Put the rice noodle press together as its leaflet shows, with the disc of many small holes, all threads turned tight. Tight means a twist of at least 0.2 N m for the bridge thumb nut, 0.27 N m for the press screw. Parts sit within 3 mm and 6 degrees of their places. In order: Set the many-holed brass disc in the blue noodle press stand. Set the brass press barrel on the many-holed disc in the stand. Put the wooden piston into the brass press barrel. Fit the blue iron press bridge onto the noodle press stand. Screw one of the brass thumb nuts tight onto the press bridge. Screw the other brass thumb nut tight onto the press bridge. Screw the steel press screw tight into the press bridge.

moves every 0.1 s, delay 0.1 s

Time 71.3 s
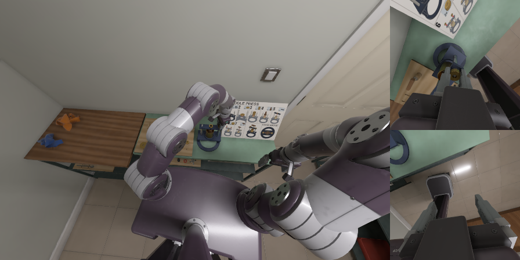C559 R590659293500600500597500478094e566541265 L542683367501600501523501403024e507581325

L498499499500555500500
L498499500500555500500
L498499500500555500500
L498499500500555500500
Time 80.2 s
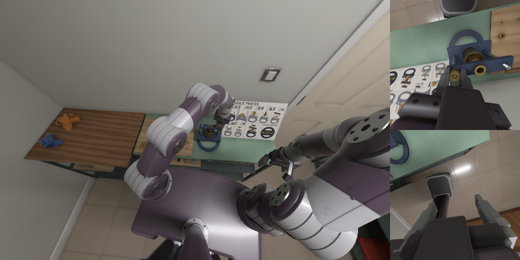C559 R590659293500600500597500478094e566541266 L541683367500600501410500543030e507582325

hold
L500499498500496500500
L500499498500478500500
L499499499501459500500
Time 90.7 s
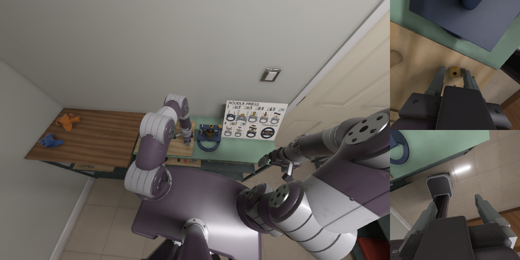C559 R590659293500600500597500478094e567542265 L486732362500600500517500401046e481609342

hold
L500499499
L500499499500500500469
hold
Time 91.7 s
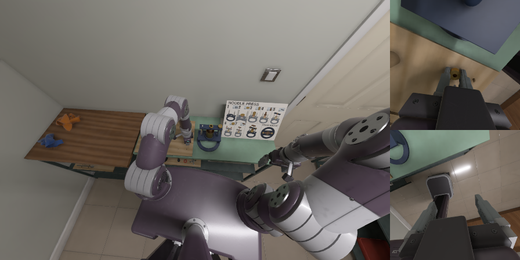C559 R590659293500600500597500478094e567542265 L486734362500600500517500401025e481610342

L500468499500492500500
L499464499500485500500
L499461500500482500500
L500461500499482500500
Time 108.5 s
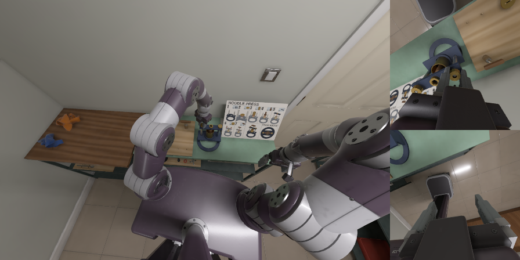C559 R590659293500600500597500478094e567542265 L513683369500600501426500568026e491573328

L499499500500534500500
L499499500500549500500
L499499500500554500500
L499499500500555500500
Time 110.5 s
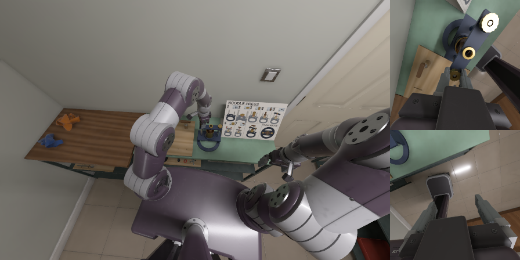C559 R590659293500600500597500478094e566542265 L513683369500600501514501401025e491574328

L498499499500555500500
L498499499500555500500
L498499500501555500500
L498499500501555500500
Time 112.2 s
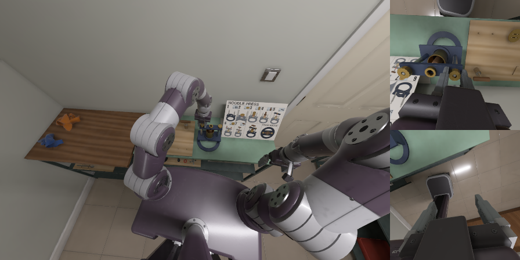C559 R590659293500600500597500478094e567542266 L513683369500600501402500522038e491574328

hold
L499499499500487500500
L499499499500465500500
L499499499500451500500
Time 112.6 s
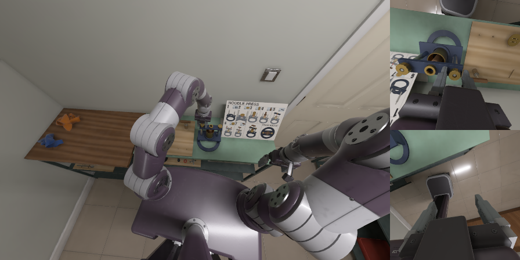C559 R590659293500600500597500478094e567542265 L513683369500600501400500508037e492574328

L499500499500446500500
L499500499500445500500
L499499499500445500500
L500499499500445499500
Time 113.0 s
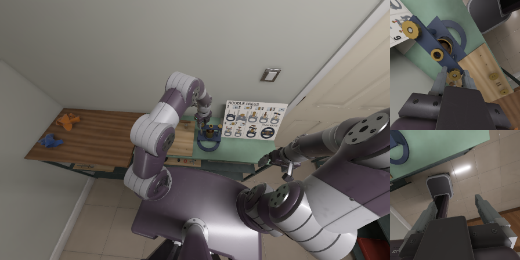C559 R590659293500600500597500478094e567542265 L513683369500600501425501434037e492574328

L500499499500445499500
L499499499500445500500
L499499499500445500500
L499499499500445500500
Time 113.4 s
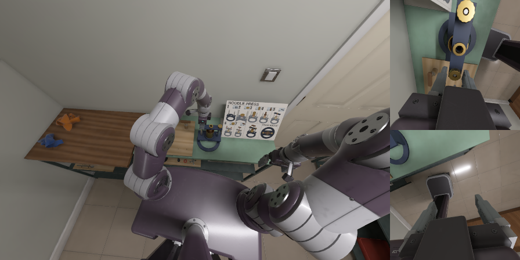C559 R590659293500600500597500478094e567542265 L513683369500600501498501400037e491574328

L499499499500445500500
L499499499500445500500
L499499499500445500500
L499499499500446500500
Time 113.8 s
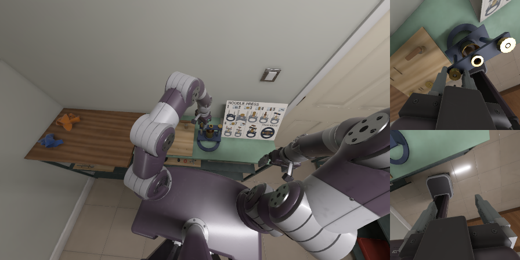C559 R590659293500600500597500478094e567542265 L513683369500600501572501431037e492574328

L500499500500446500500
L500499500500445499500
L499500499501445499500
L498500498500445500500
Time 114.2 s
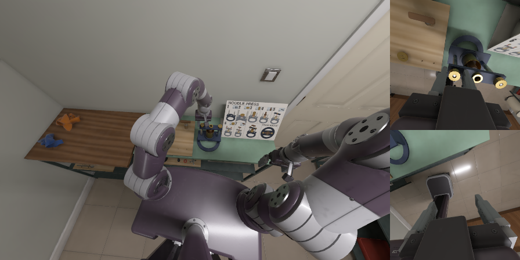C559 R590659293500600500597500478094e567542265 L513683369500600501600500506037e492574328

L499499499500445500500
L499499499500445500500
L499499499500445500500
L499499499501445500500
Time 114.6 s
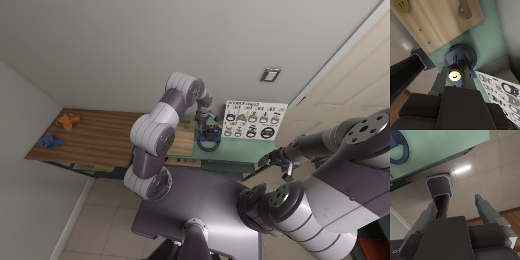C559 R590659293500600500597500478094e567542265 L513683369499600501564500577037e492574328

L500499499501445499500
L500499499500446499500
L499499499500446500500
L499499499500445500500
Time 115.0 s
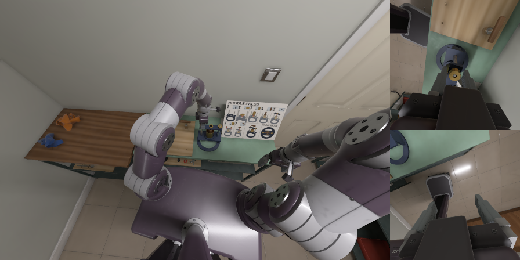C559 R590659293500600500597500478094e567542265 L513683369500600501487499599037e492574328

L499499499500445500500
L499499499501457500500
L499499499501479500500
hold
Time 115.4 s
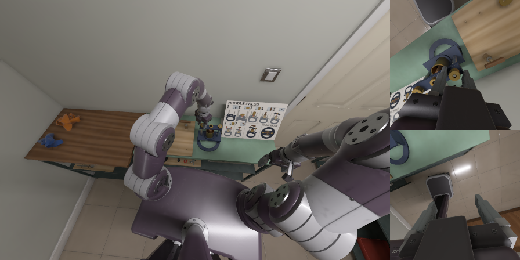C559 R590659293500600500597500478094e567542265 L513683369500600501427499568037e492574328

hold
L499500500500501500478
hold
hold
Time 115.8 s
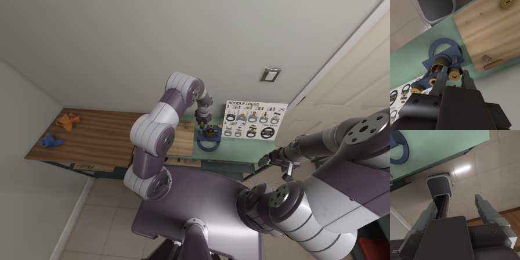C559 R590659293500600500597500478094e567542265 L513683369500600501426499568024e492574328

hold
L499499499500512500500
L499499499500534500500
L499499499500549500500
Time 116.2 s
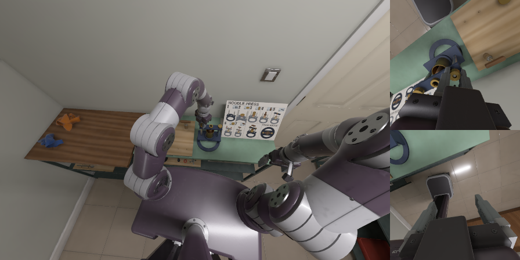C559 R590659293500600500597500478094e567542266 L513683369500600501436499577024e492574328

L499499499500554500500
L499499499500555500500
L499499499500555500500
L499499499500555500500
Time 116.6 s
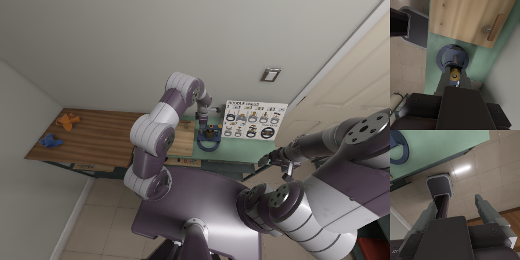C559 R590659293500600500597500478094e567542265 L513683369500600501512499599024e492574328

L499499499500554500500
L499499499500555501500
L499499499500555501500
L499499499500555501500
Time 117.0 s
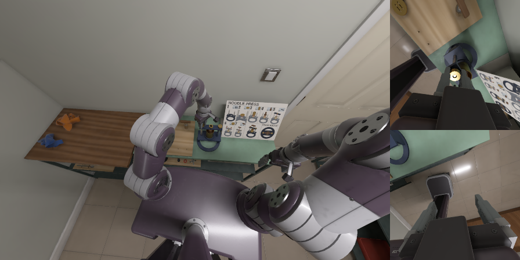C559 R590659293500600500597500478094e567542265 L513683369500600501581499559024e492574328

L499499499500555500500
L499499499500555501500
L499499499500554501500
L499499499500555501500
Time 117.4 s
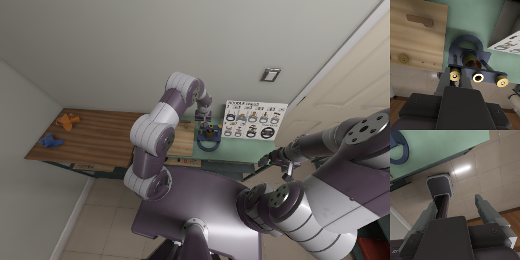C559 R590659293500600500597500478094e567542265 L513683369500600501598500481024e491574328

L499499499500555501500
L499499499500554501500
L499499499500555501500
L499499499501555501500
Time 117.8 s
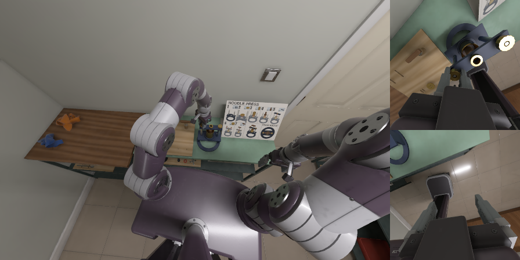C559 R590659293500600500597500478094e567542265 L513683369500600501553501415024e492574328

L499499499501555501500
L499499499501555500500
L499499499501555500500
L499499499501554500500
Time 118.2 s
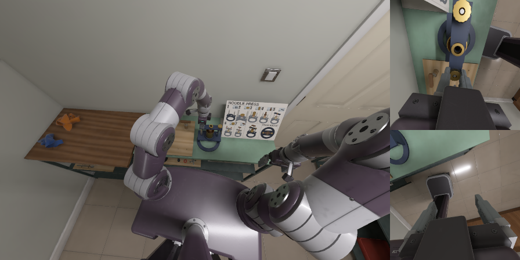C559 R590659293500600500597500478094e567542265 L513683369500600501473501404024e492574328

L499499499501555500500
L499499499501555500500
L499499500501555500500
L499499500501555500500
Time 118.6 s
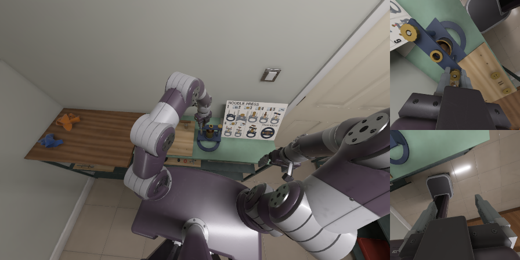C559 R590659293500600500597500478094e567542265 L513683369500600501411501454024e492574328

L499499500501554500500
L499499500501542500500
L499499500501521500500
hold
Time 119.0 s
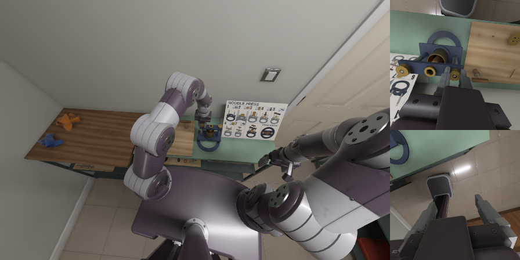C559 R590659293500600500597500478094e567542265 L513683369500600501402500520024e492574328

hold
L499499500501500500514
hold
hold
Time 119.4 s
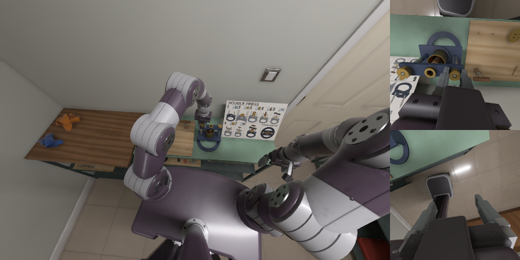C559 R590659293500600500597500478094e567542266 L513683369500600501402500522038e492574328

L499499498500499500500
L499499498500496500500
L499499499500477500500
L499499499500457500500
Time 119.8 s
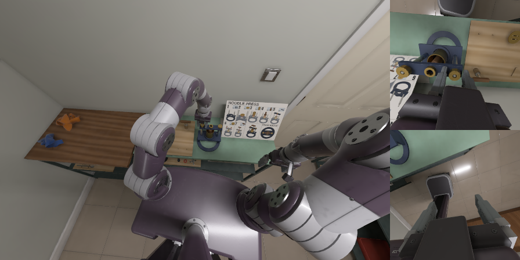C559 R590659293500600500597500478094e567542265 L513683369500600501401500516038e492574328

L499499499500447500500
L499499499500445500500
L499499499500445500500
L500499500501445500500
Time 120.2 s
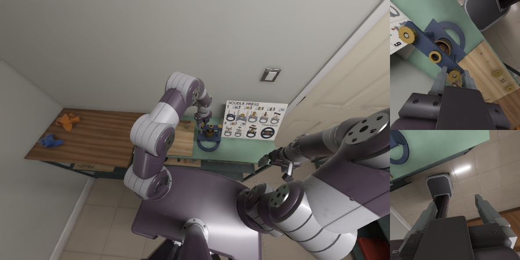C559 R590659293500600500597500478094e567542265 L513683369500600501419501441038e492574328

L500499499501445500500
L499499499500445499500
L499499499500446499500
L499500500500446500500
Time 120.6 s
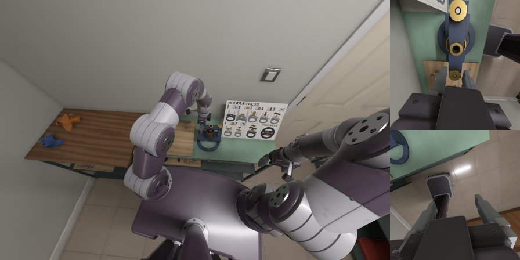C559 R590659293500600500597500478094e567542265 L513683369500600502488502401038e491574328

L499500499500445500500
L499499499500445500500
L499499499500445500500
L499499499500446499500
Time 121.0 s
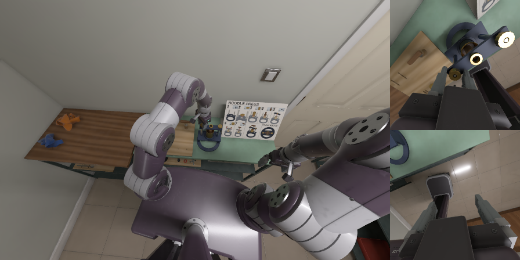C559 R590659293500600500597500478094e567542265 L513683369500600502565501424038e492574328

L499499499500446499500
L499499499500445500500
L500499499500445500500
L500499499500445500500
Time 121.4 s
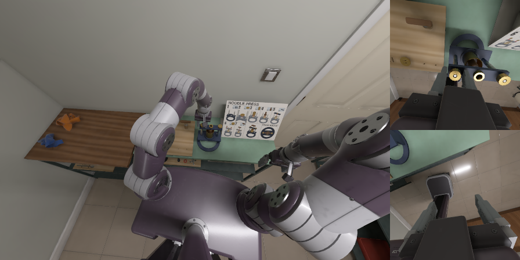C559 R590659293500600500597500478094e567542265 L513683369499600501600501496038e492574328

L499499499500445499500
L499499499501446499500
L499499499501446500500
L499499499500445500500
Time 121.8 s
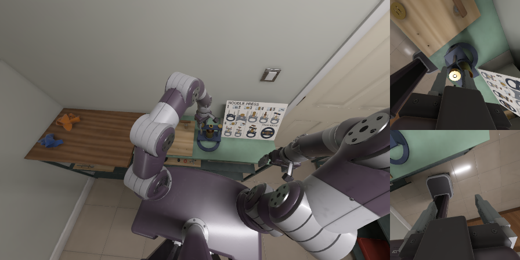C559 R590659293500600500597500478094e567542265 L513683369500600502571499570038e492574328

L499500500500445499500
L499500500500445499500
L499499499500445500500
L500499499500445500500
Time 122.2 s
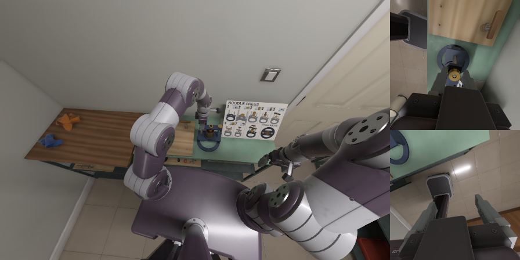C559 R590659293500600500597500478094e567542265 L513683369500600501497499600038e491574328

L500499499500445500500
L499499499500449500500
L499499499501468500500
hold
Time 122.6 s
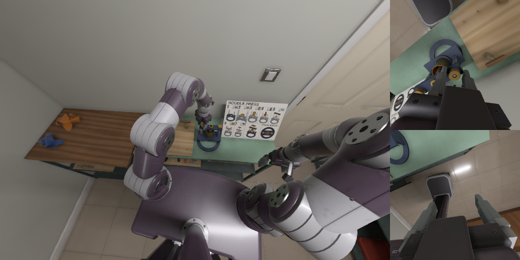C559 R590659293500600500597500478094e567542265 L513683369500600501429499570038e492574328

L499499499500499500500
L499499499500500500477
hold
hold
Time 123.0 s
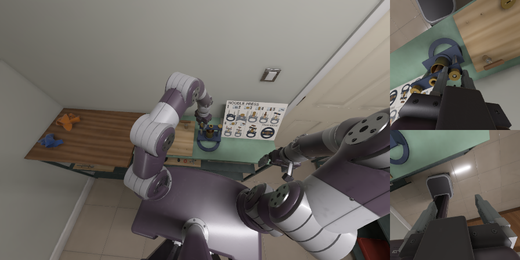C559 R590659293500600500597500478094e567542265 L513683369500600501426499567026e492574328

hold
L499499499500504500500
L499499499500523500500
L499499499500543500500
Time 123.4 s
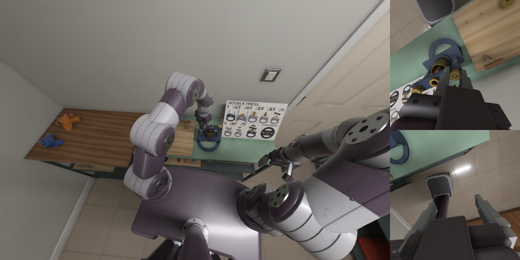C559 R590659293500600500597500478094e567542265 L513683369500600501431499572026e492574328

L499499499500552500500
L499499499500553500500
L499499499500553500500
L499499499500554500500
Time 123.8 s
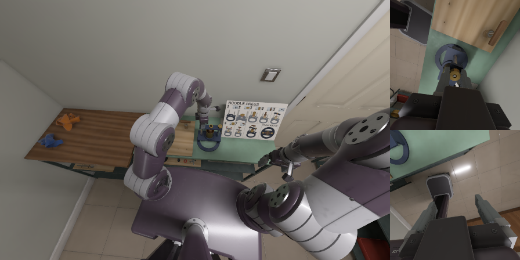C559 R590659293500600500597500478094e567542265 L513683369500600501500499600026e492574328

L499499499500554501500
L499499499500553501500
L499499499500553500500
L499499499500554500500
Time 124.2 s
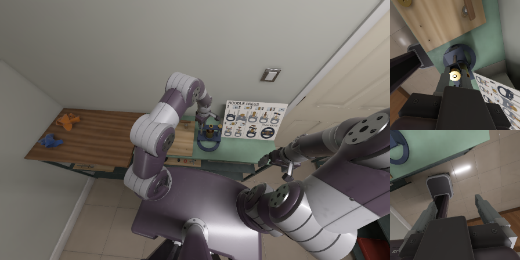C559 R590659293500600500597500478094e567542265 L513683369500600502572499570026e492574328

L499499499500554500500
L499499499500554500500
L499499499500554501500
L499499499500554501500
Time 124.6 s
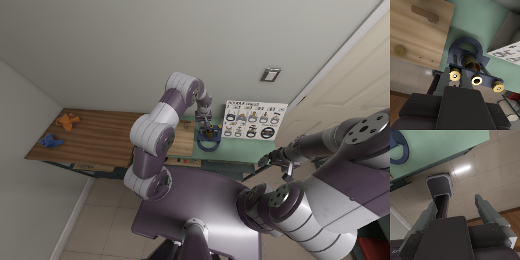C559 R590659293500600500597500478094e567542265 L513683369500600502600500496026e491574328

L499499499500554501500
L499499499500554501500
L499499499500553501500
L499499499500553501500
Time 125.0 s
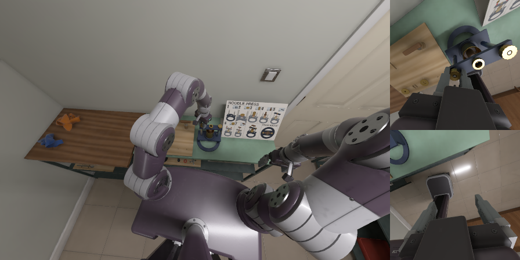C559 R590659293500600500597500478094e567542265 L513684369500600501566501425026e492574328

L499499499500554501500
L499499499501554500500
L499499499501554500500
L499499499500554500500
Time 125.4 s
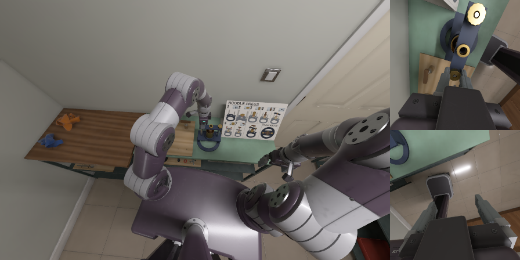C559 R590659293500600500597500478094e567542265 L513684369500600501492501400026e492574328

L499499499500553500500
L499499499500553500500
L499499499501554500500
L499499499501550500500
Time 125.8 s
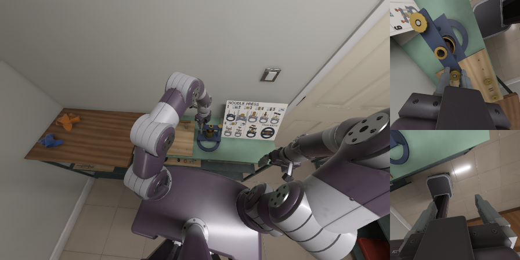C559 R590659293500600500597500478094e567542265 L513684369500600501423501436026e491574328

L499499499500532500500
hold
hold
hold
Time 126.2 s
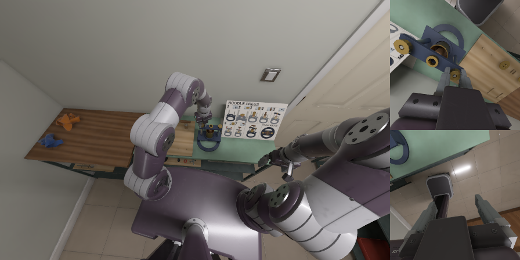C559 R590659293500600500597500478094e567542265 L513684369500600501405501470024e491574328

L499499499500500500514
hold
hold
hold
L499499500500490500500
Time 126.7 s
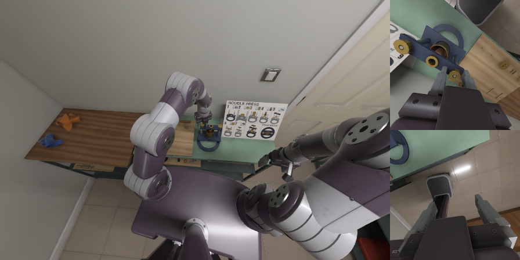C559 R590659293500600500597500478094e567542265 L513684369500600501405501470038e492574328

L499499500500471500500
L499499499500458500500
L499500499500454500500
L499500499500454500500
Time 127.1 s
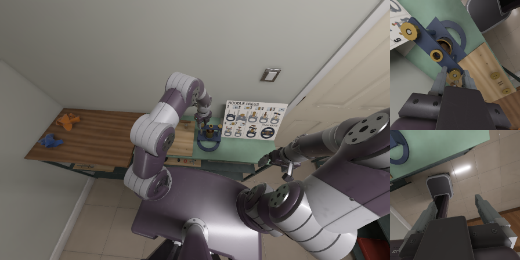C559 R590659293500600500597500478094e567542265 L513684369500600501422501437038e491574328

L500499499500453500500
L500499499500453500500
L499499499500454500500
L499499499500454500500
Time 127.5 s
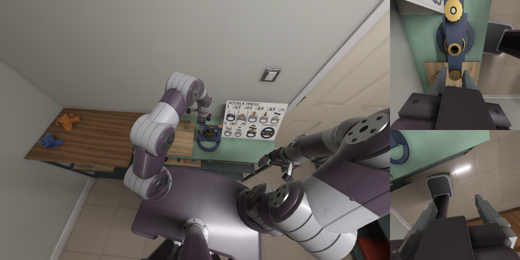C559 R590659293500600500597500478094e567542265 L513684369500600501481501402038e492574328

L499499499500453500500
L499499499500454500500
L499499499500454500500
L499499499501464500500
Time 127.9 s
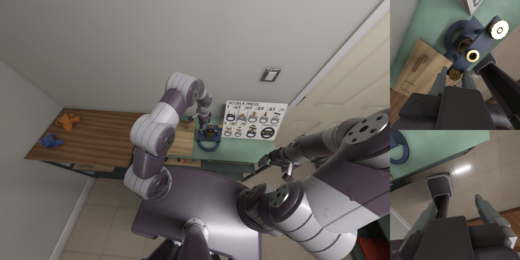C559 R590659293500600500597500478094e567542265 L513684369500600501548501412038e492574328

L499499499501482500500
hold
hold
L499499500500501500477
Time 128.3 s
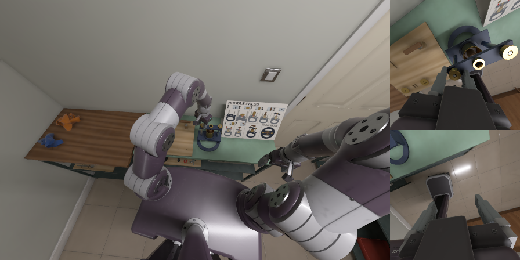C559 R590659293500600500597500478094e567542265 L513684369500600502574502433038e492574328

hold
hold
hold
L499500499500501500500
L499500499500503500500
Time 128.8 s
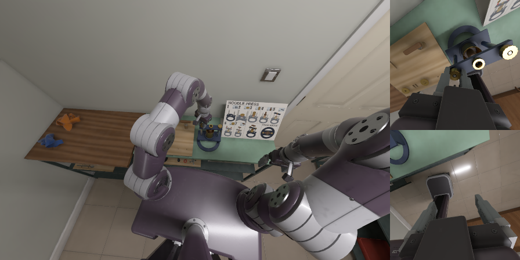C559 R590659293500600500597500478094e567542266 L513683369500600502574501432026e492574328

L499500499500504500500
hold
hold
L499500499500510500500
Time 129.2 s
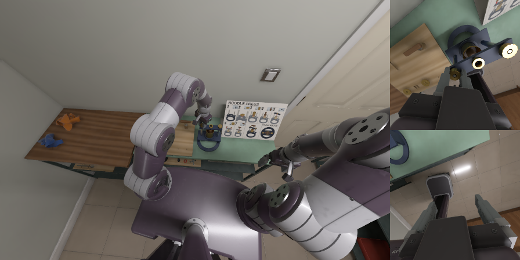C559 R590659293500600500597500478094e567542266 L513684369500600502572501431026e492574328

L499500499500518500500
L499500499500514500500
hold
hold
